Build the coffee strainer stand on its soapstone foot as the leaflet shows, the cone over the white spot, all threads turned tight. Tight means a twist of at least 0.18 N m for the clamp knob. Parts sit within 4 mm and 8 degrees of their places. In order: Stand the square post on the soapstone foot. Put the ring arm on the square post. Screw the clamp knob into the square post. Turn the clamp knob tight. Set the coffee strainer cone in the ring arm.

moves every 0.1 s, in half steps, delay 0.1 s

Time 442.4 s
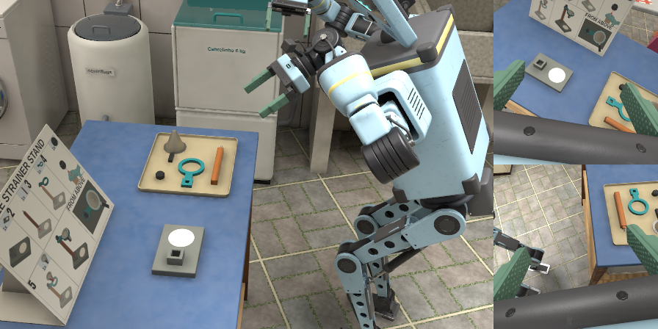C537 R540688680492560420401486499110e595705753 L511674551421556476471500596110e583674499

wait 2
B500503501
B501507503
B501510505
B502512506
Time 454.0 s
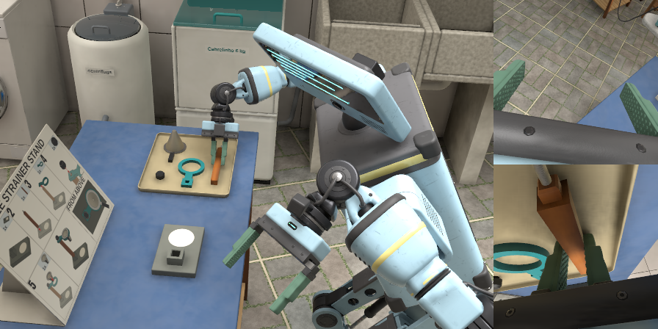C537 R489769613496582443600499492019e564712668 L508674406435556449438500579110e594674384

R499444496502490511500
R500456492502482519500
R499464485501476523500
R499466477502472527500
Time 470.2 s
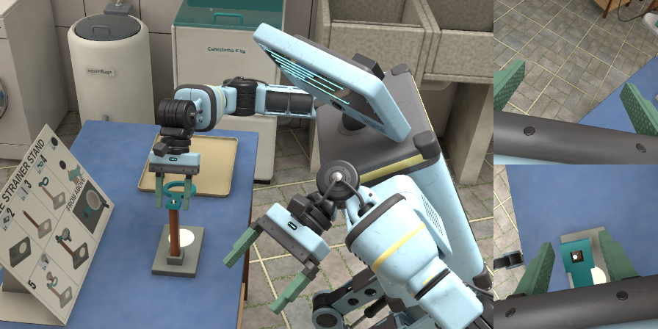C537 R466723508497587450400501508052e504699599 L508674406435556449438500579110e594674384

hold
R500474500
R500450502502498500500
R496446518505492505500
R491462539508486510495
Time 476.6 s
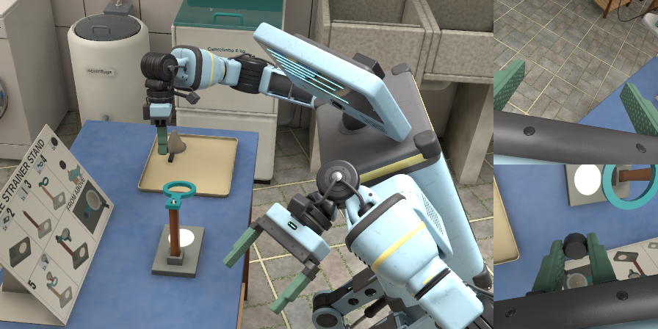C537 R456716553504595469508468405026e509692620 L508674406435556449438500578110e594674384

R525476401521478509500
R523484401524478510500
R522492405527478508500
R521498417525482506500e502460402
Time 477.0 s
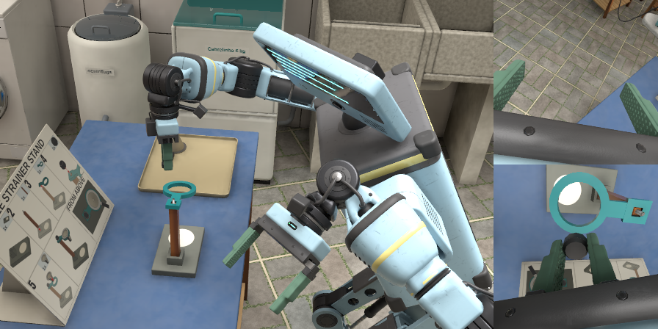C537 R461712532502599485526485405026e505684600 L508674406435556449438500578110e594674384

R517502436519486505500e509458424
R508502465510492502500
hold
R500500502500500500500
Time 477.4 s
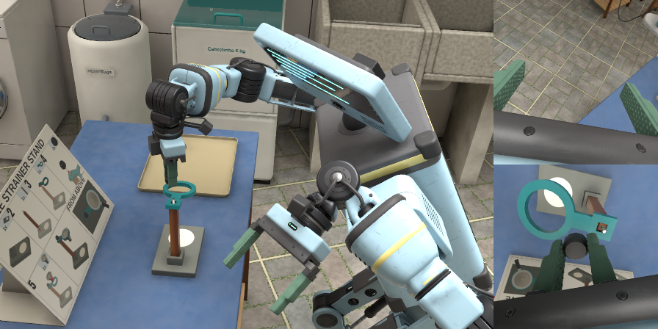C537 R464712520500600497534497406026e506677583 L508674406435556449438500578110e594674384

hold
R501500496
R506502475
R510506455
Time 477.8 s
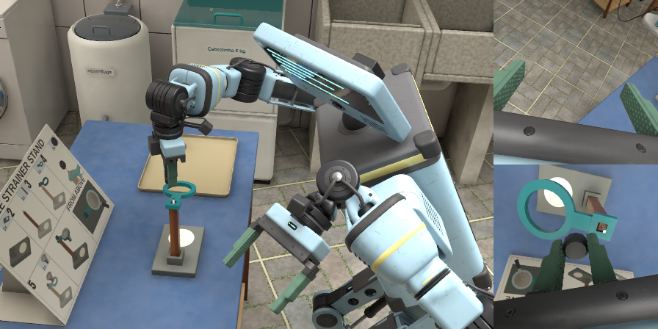C537 R464712520500600497534498406026e506677583 L508674406435556449438500579110e594674384

R510514457
R507522471498500500500
R503516488
R500506498
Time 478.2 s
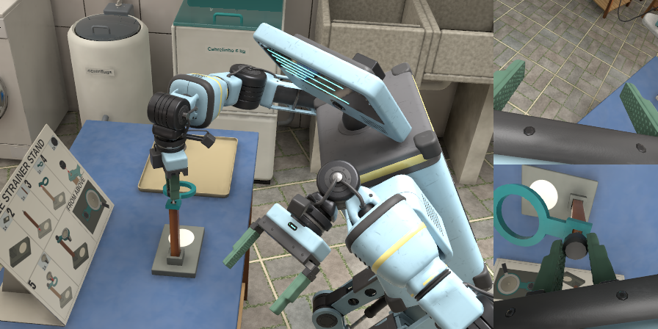C537 R466715512500600497535497406026e507678577 L508674406435556449438500578110e594674384

hold
hold
R500502498
R500506498
R502510499
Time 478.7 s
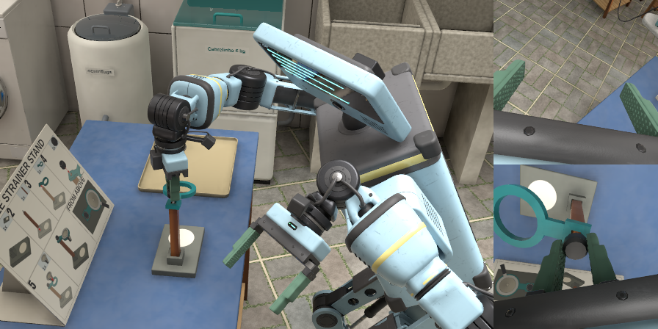C537 R466716511500600496535497406026e506679577 L508674406435556449438500579110e594674384

R502510499
R500506500
hold
hold
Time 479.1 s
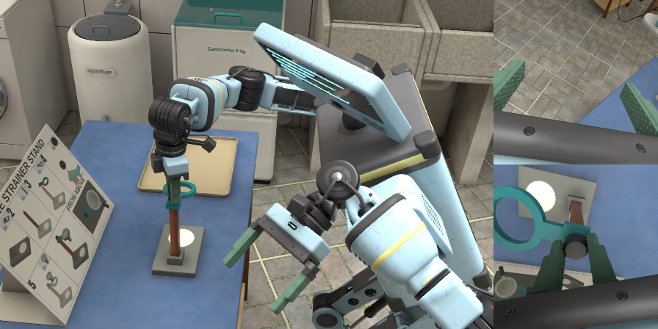C537 R466718511500600496535497406026e506680577 L508674406435556449438500579110e594674384

R500506500
R500510500
R500510500
R500506500500508500500
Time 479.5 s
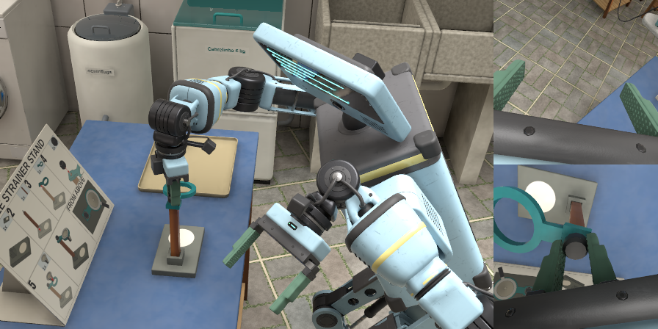C537 R466719511500600497535497406026e506680577 L508674406435556449438500579110e594674384

R500504498500544498500
R500504500501584496500
R500504500499602496500
R500504500499608496500
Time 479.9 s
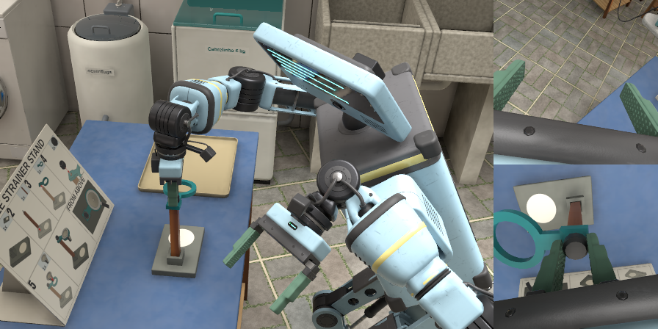C537 R466719511500600497493497400026e506680577 L508674406435556449438500578110e594674384

R500504500499608494500
R500504498499606494500
R500504498499608496500
R500504500499606496500
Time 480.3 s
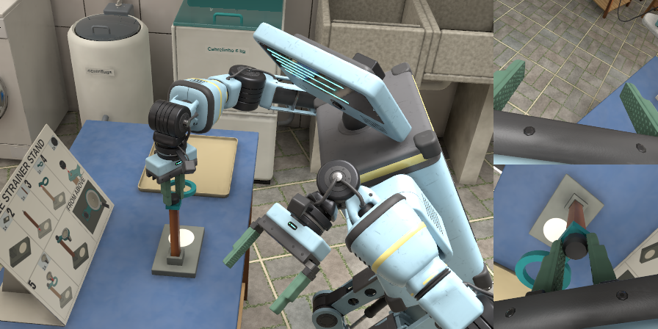C537 R466719511500600497423498436026e506680577 L508674406435556449438500579110e594674384

R500504500499608494500
R500504500499608494500
R500504498499608496500e502486500
R500504498499608496500
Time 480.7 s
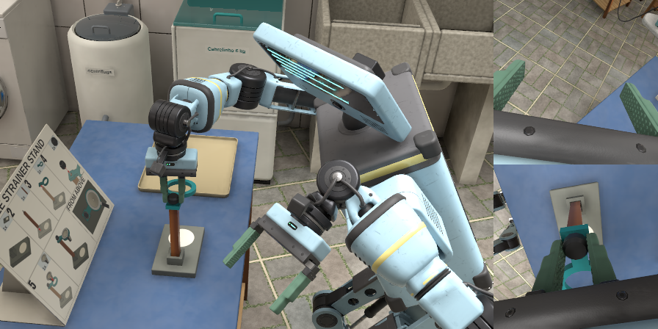C537 R466719511500600496401500511026e506679578 L508674406435556449438500579110e594674384

R500504500499608494500
R500504500499606494500
R500502498499608494500
R500502498499608494500
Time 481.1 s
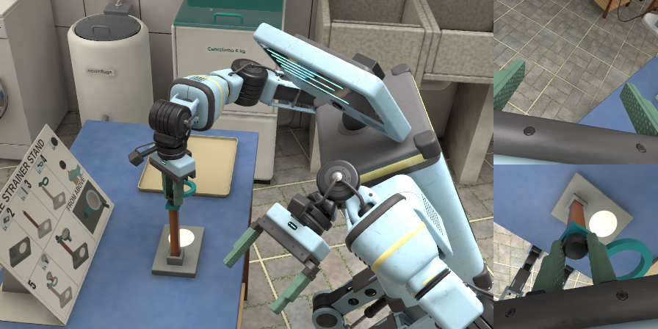C537 R466719511500600496439503579026e507676578 L508674406435556449438500579110e594674384

R500502498499608494500
R502502499499606496500
R502502499499606496500
R500502500499606494500
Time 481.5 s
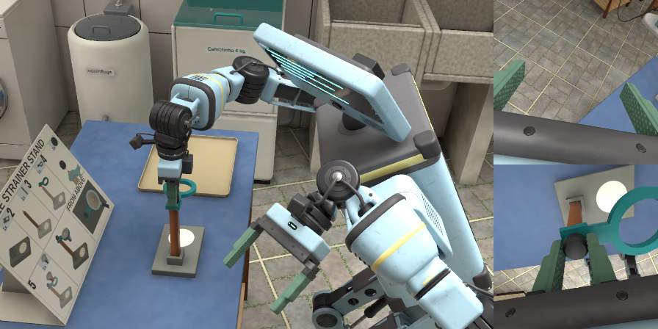C537 R466719511499600497515504599026e508674578 L508674406435556449438500579110e594674384

R500502500499606494500
R500502500499606496500
R500502500499608496500
R500502500499606494500
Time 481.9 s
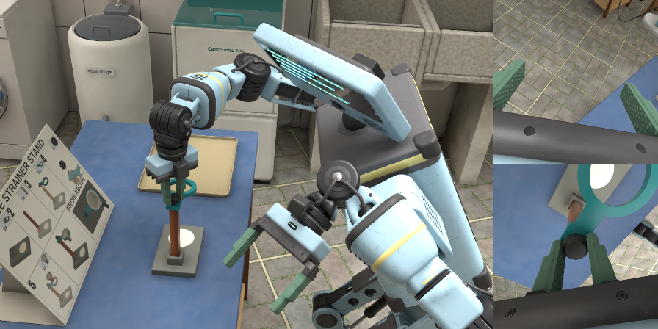C537 R466719511499600497582502557026e508672578 L508674406435556449438500578110e594674384

R500502498499606494500
R500502498499600496500
R500502500500562498500
R500502500500522498500
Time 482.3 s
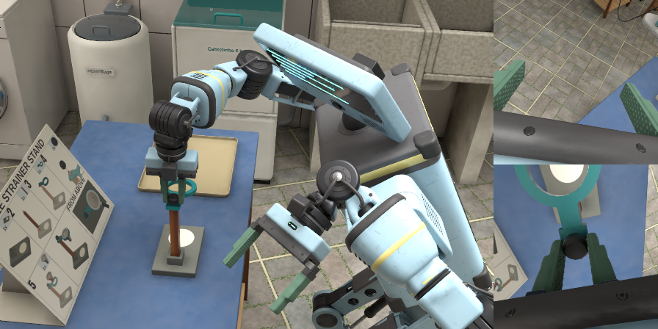C537 R466719511500600497599500487026e509670577 L508674406435556449438500579110e594674384

hold
hold
R500502500500500500512
hold
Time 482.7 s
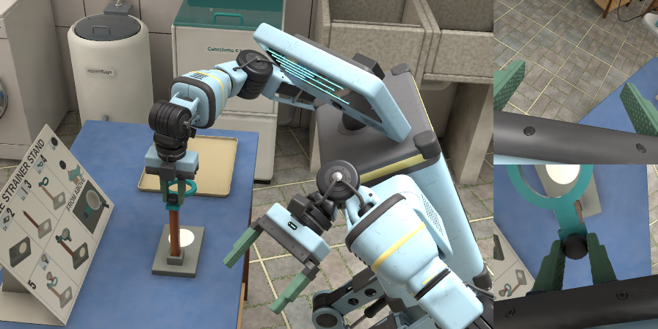C537 R466719511500600497598500483029e509670577 L508674406435556449438500579110e594674384

hold
hold
R500500502500492500500
R500500500500454502500
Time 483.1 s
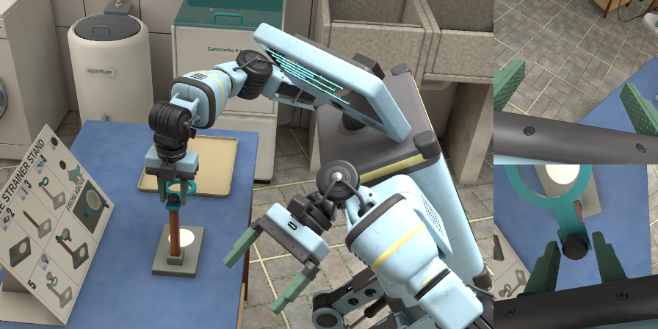C537 R466720511500600497599500483038e509670577 L508674406435556449438500579110e594674384

R500500500499414504500
R500500500501398504500
R500500500501394504500
R500500500501392504500
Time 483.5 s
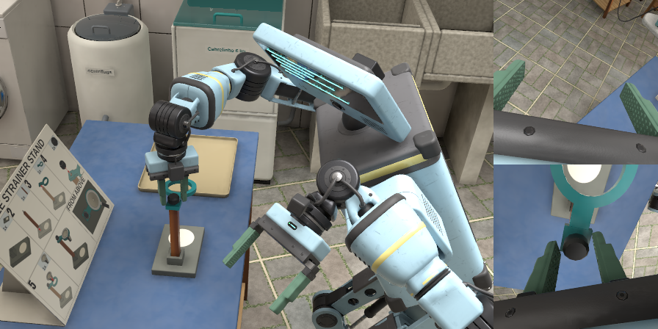C537 R466720511500600497589502545038e508672577 L508674406435556449438500579110e594674384

R500500500499394506500
R500500500499394504500
R500500500501392504500
R500500500501392506500e498502500
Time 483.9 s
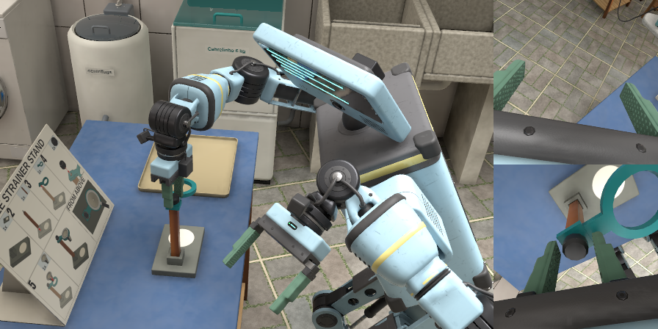C537 R466720511500600496530503595038e507674578 L508674406435556449438500579110e594674384

R500500500501394506500
R500500500501394504500
R500500500499392504500
R500500500499394504500
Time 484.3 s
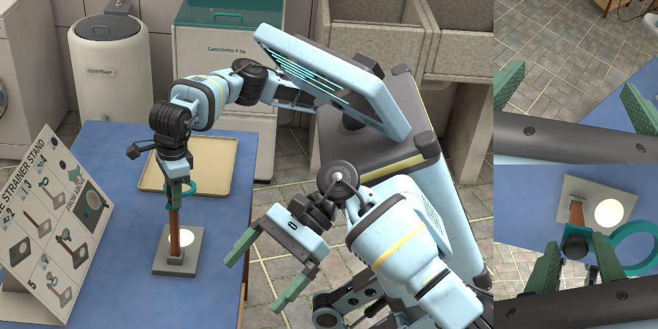C537 R466720511500600496451503587038e507676578 L508674406435556449438500579110e594674384

R500500500501394504500
R500500498501392504500
R500500500501394504500
R500502500499394504500
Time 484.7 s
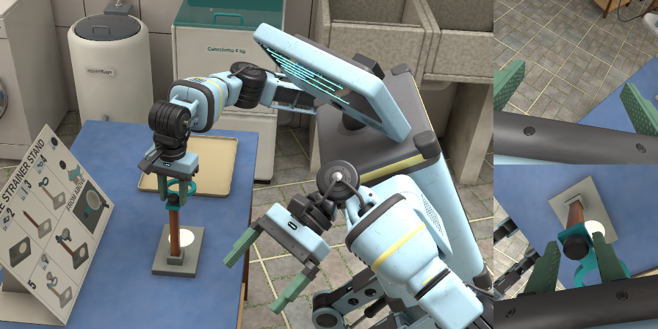C537 R466720511500600497403501524038e507678577 L508674406435556449438500579110e594674384

R500500500499394504500
R500500502501394506500
R500500500501394506500
R500500500501394504500
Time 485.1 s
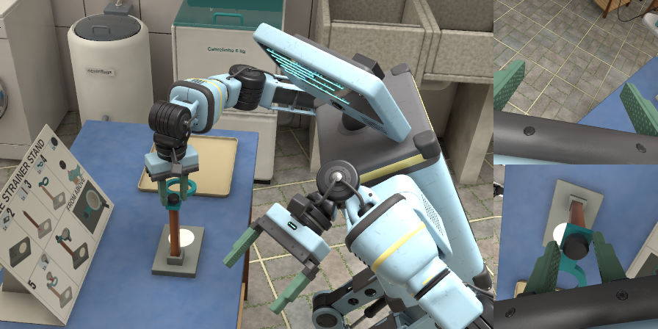C537 R466720511500600497415498447038e506679577 L508674406435556449438500579110e594674384

R500500500501402504500
R500502500500438502500
R500500500500478500500
hold
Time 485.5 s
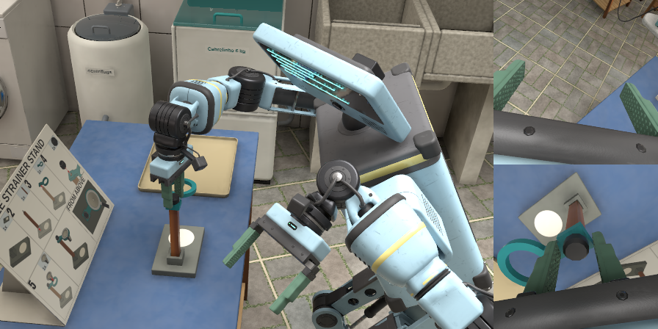C537 R466720511500600497458497409038e506680577 L508674406435556449438500579110e594674384

R500500500500500500483
R500500500
hold
hold
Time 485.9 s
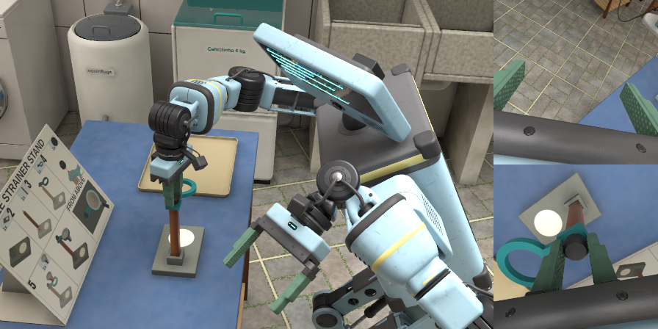C537 R466720511500600497458497409027e506680577 L508674406435556449438500579110e594674384

R500500500500508500500
R500500500500546498493
R500500500499586496504
R500500500499602496500
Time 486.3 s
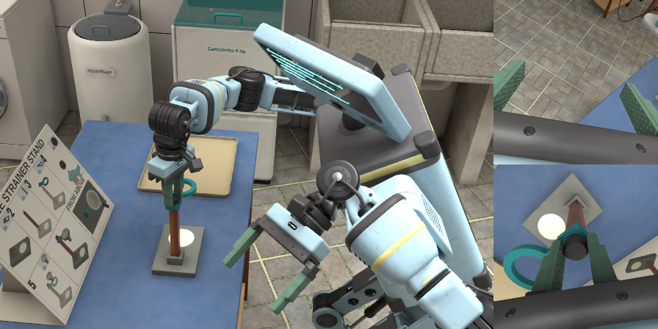C537 R466720511500600497438498421027e506680577 L508674406435556449438500579110e594674384

R500500500499606496500
R500500500499606496500e501488502
R500500500499608496500
R500500500499606496500
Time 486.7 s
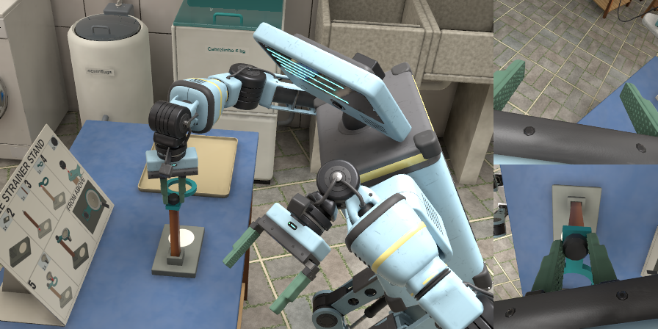C537 R466720511500600496401500489027e506679578 L508674406435556449438500578110e594674384

R500500500499608494500
R500500500499608494500
R500500498501606496500
R500500498499606496500
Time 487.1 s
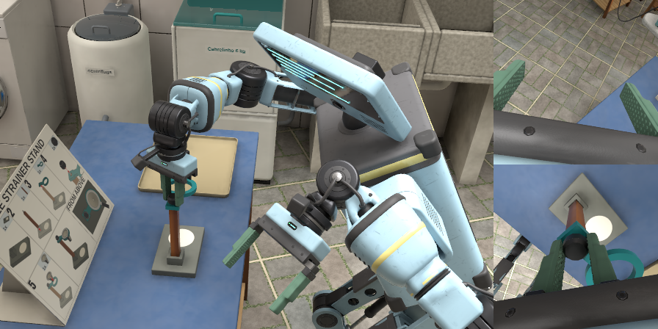C537 R466720511500600496424502565027e507677578 L508674406435556449438500579110e594674384

R500500500499606496500
R500500500499606494500
R500500500499606494500
R500500500499606496500e504486501
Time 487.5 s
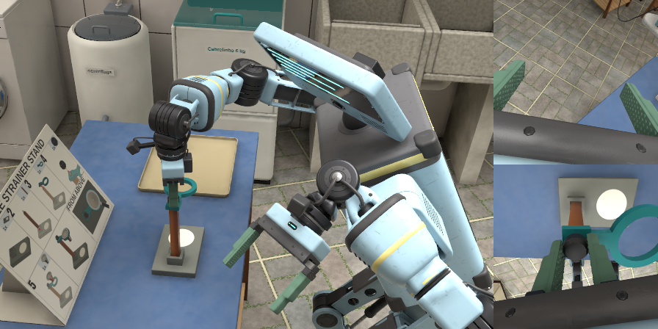C537 R466720511500600497495503600027e507676578 L508674406435556449438500579110e594674384

R502500500499606496500
R500500500499608496500
R500500500499606496500
R500500500499606496500
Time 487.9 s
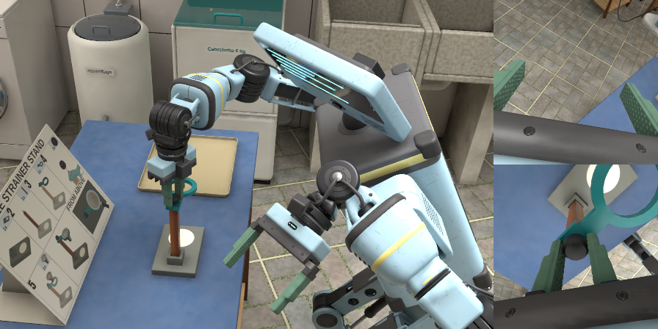C537 R466720511500600496569503573027e508673578 L508674406435556449438500579110e594674384

R500502498499606496500
R500502500499608494500
R500502500499600494500
R500502500501560496500
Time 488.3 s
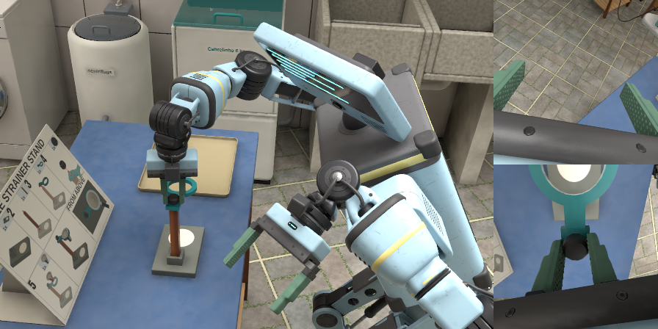C537 R466720511500600496600501501027e509671577 L508674406435556449438500578110e594674384

R500500500500522498500
hold
hold
R502500500500498500512
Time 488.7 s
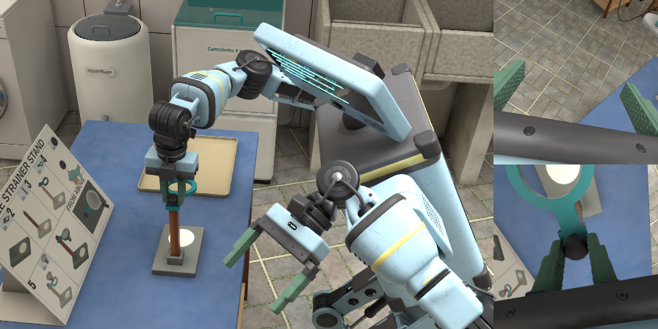C537 R466720511500600497598500483027e509670577 L508674406435556449438500579110e594674384

hold
hold
hold
R498502500500494500500
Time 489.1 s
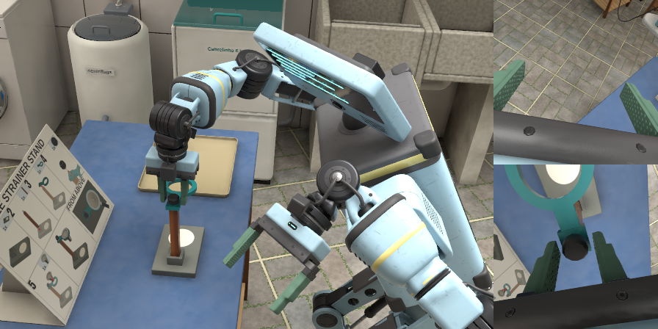C537 R466720511500600497599500483039e509670577 L508674406435556449438500579110e594674384

R500502500500456502500
R500500500501416504500
R500498500501396504500
R500500498501394504500
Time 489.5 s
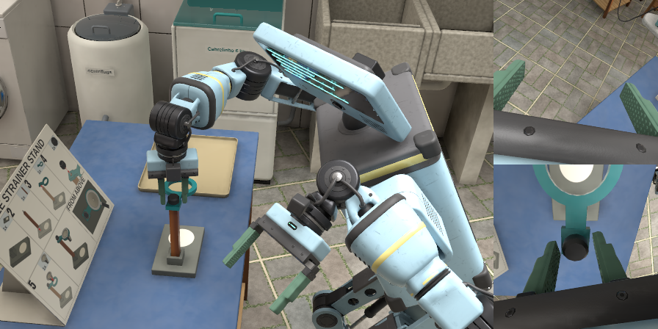C537 R466720511499600497597501526039e509671578 L508674406435556449438500579110e594674384

R500502500501394504500
R500500500501394504500
R498500500499394504500
R500500500499394504500
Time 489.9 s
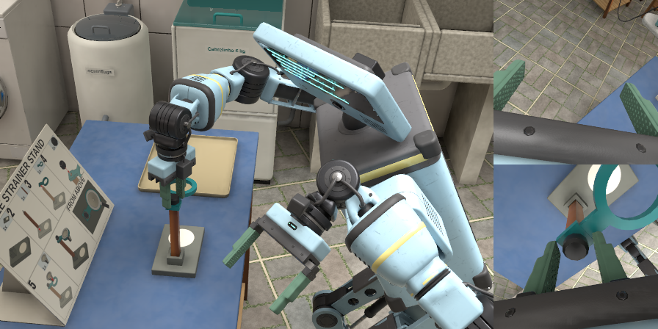C537 R466720511500600497548503588039e508674578 L508674406435556449438500579110e594674384

R500500500501396506500
R500500500501394506500
R500500500501394504500
R500500500501394504500
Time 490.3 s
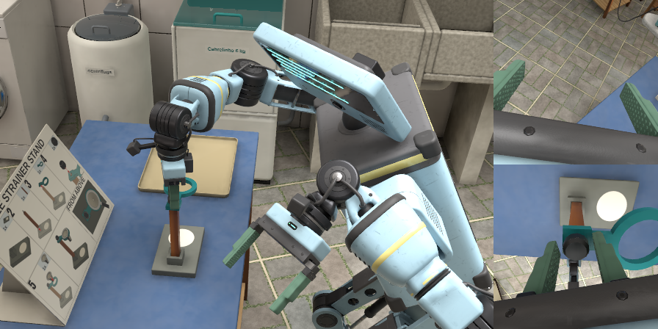C537 R466720511500600496461503592039e507677578 L508674406435556449438500579110e594674384

R500500500499394504500
R500500500499394504500
R500500500501394504500
R500500500501394504500
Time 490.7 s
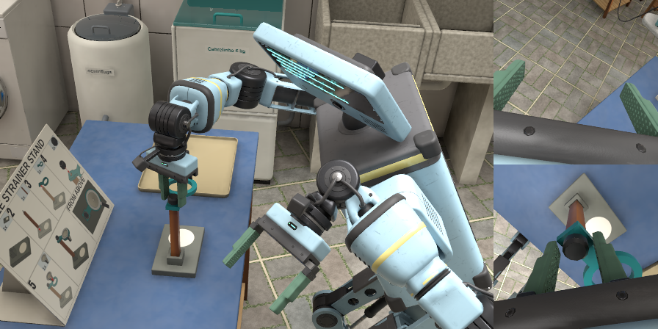C537 R466720511500600496411502545039e506678578 L508674406435556449438500579110e594674384

R500500500501394504500
R500500500499394504500
R500500500499394504500
R500500502501394506500
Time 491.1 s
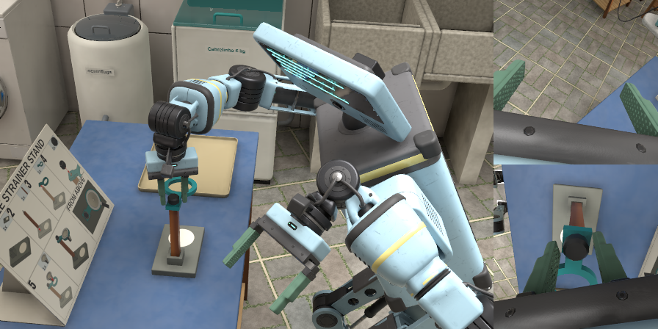C537 R466720511501600496406499466039e506680577 L508674406435556449438500579110e594674384

R500502500501396506500
R500500500501396504500
R500500500501392504500
R500500500499394504500
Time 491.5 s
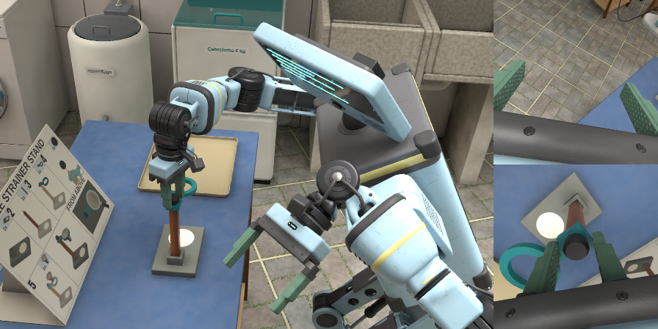C537 R466720511500600497458497409039e506681577 L508674406435556449438500579110e594674384

R500500500501394504500
R500500500501400504500
R500500498500438502500
R500500500500478500500
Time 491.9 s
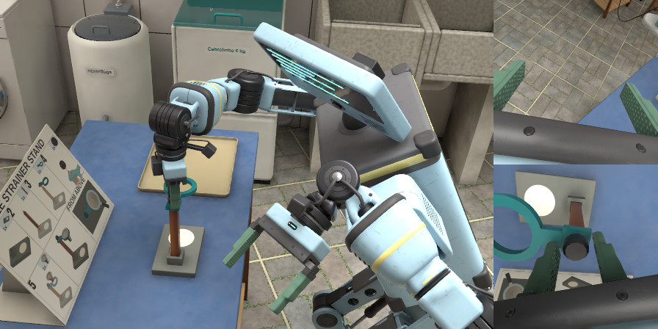C537 R466720511500600497531497405039e506682577 L508674406435556449438500579110e594674384

hold
R500500500500502500482
hold
hold
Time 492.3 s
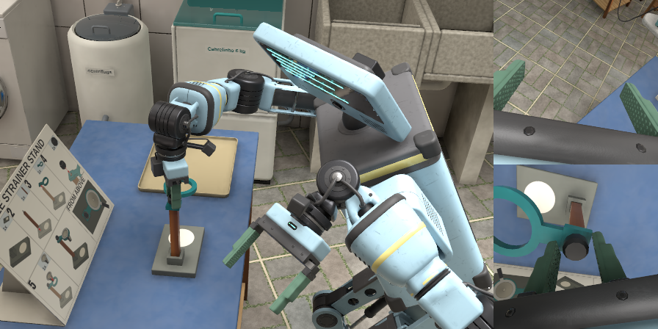C537 R466720511500600497535497406030e506682577 L508674406435556449438500579110e594674384

hold
R500500500500506500500
R500500500500544498493
R500500500501584496500e503492503
